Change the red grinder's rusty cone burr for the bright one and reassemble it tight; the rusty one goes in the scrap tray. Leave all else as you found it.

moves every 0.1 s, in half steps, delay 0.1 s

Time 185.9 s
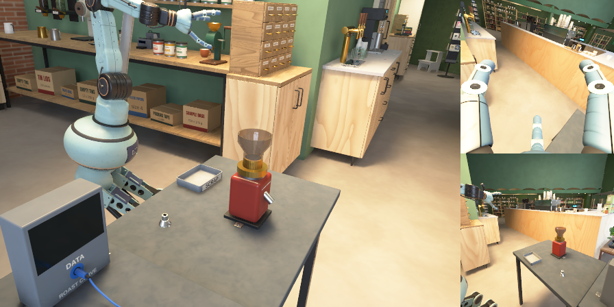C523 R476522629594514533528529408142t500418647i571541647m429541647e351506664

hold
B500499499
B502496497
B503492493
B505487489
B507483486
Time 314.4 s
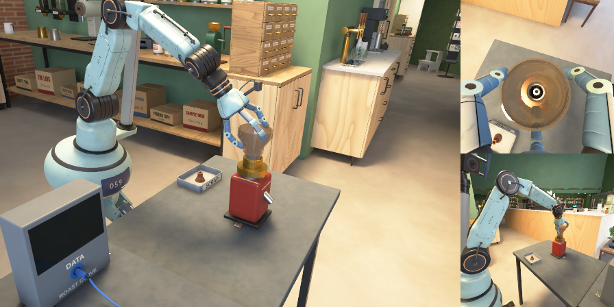C523 R520585483563577492449533420092t500440647i547523646m455523647e414511537

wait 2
R500500500
R502500501
R502502501
R504502501t501524499m520484496
hold
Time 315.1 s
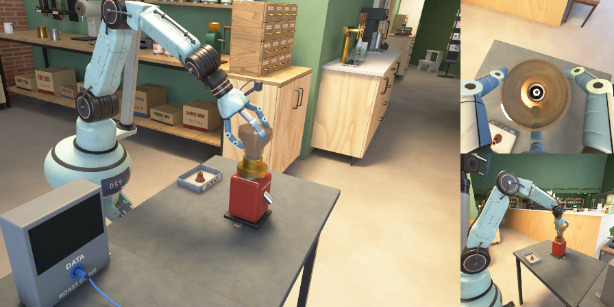C523 R521585483563577491449533420092t500441646i547523646m455523646e414511537

R500500500
hold
R500502500
R500504500
R500508500
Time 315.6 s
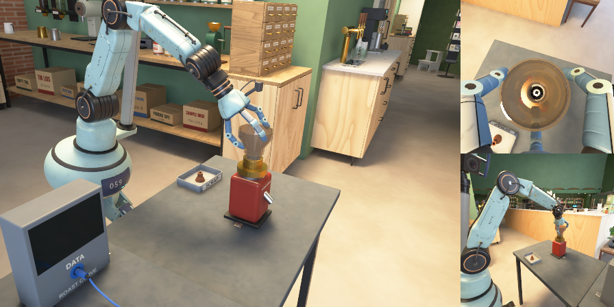C523 R521586483563577491449533420092t500441646i546524646m454522647e414511537

R500512500t501524499i473477493m520484496
R500512500
R500512500
R500512500
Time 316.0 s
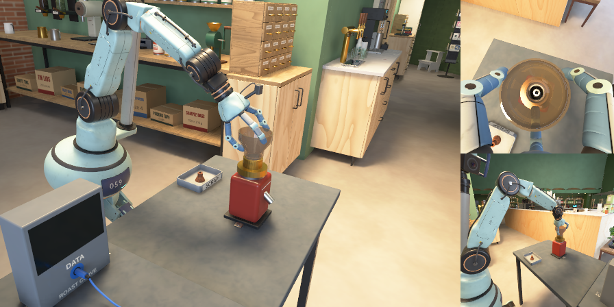C523 R521588483563577491449533420092t500440647i546523646m454522647e415511537

R500512500
R500510500
R500510500t501523499i474477492m519485496
hold
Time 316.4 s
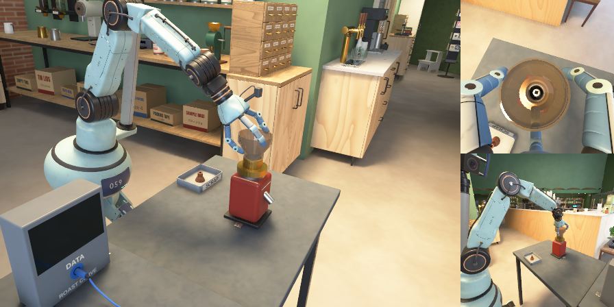C523 R521590483563577491449533420092t500440647i547523646m454522647e415512537

R502500501
hold
Rt501525499
Rt501526498m518486496
Rt501525499
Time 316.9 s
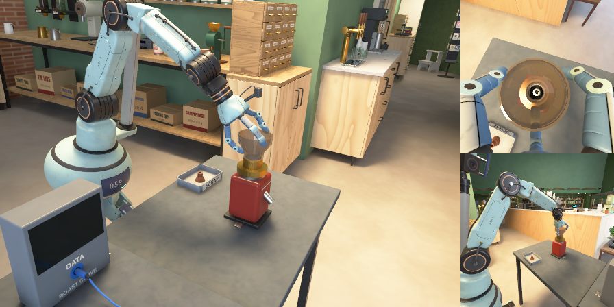C523 R521589483563577492449533420092t500439646i547522646m455521647e415512537

hold
Rt501513501i486488498m509492499
Rt500499500i500499500m501500500
Rt500498500i502501500m498501500
Rt500496500i503502500m496502500
Rt500492500i510507500m488508500
Rt500490500i512510500m485512500
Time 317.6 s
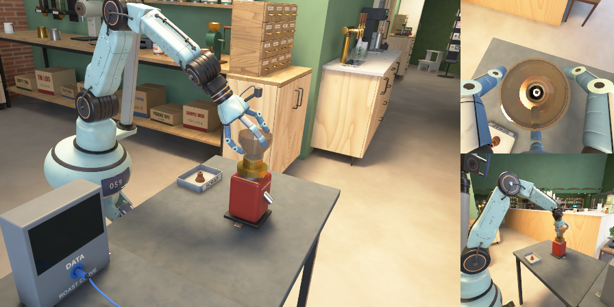C523 R521590483563577492449533420098t500436646i549524646m453523647e415512537

Rt500498500i508508500m490509500
Ri502504500m497505500
Rt500504500m501501500
Rm502500500
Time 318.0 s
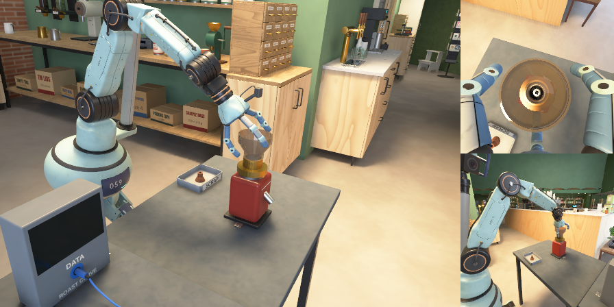C523 R521590483563577491449533420119t500433647i559533647m441533647e415512537

hold
hold
R487480501t500493500i505504500m494504500
R473458503t500491500i509506500m491506500
R462436505t500491500
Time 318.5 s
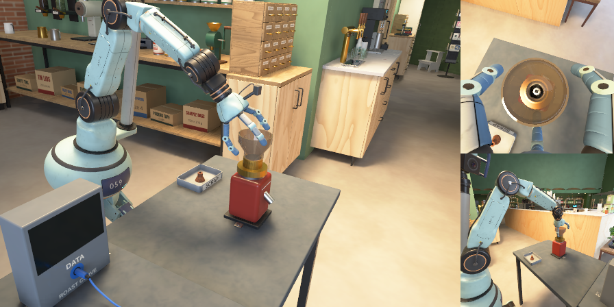C523 R519587483563577491449533420125t500429647i561535647m439535647e414511537

R457422506
R458408505
R463400504
R473404503
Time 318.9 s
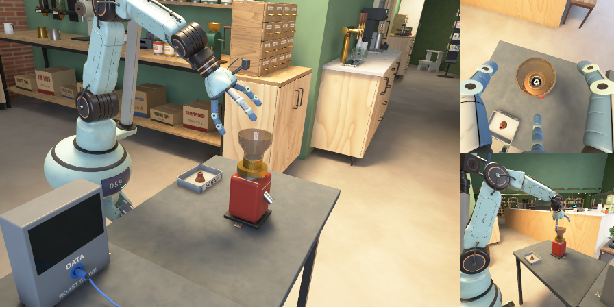C523 R510569485563577491449533420140t500422647i568539647m433539647e405506543

R479408502
R484420501
R487436501
R490450500
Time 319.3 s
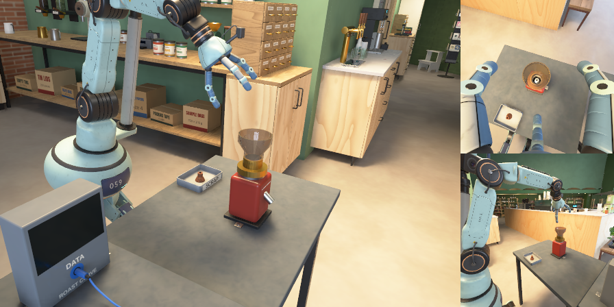C523 R506550485563577491449533420140t500422647i568539647m433539647e400504547

R492462501
R496480502
R500494500
hold
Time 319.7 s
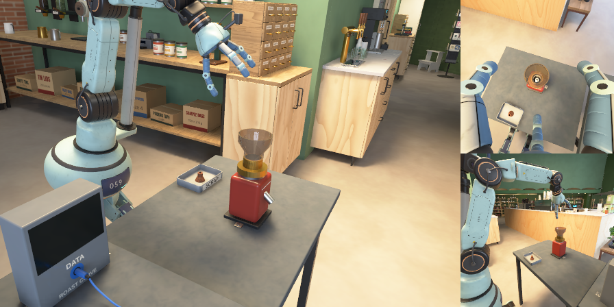C523 R504544486563577491449533420140t500422647i568539647m433539647e399504547

hold
hold
hold
hold
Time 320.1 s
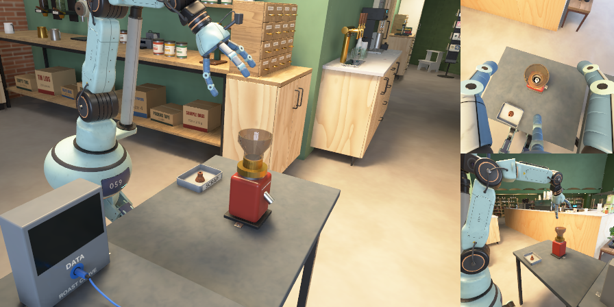C523 R504544486563577492449533420140t500422647i568539647m433539647e399504547

hold
hold
hold
hold
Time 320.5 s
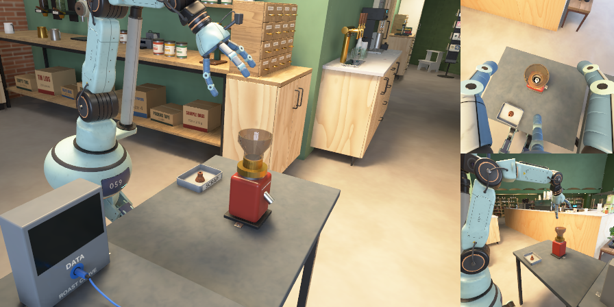C523 R504544486563577492449533420140t500422647i568539647m433539647e399504547

done
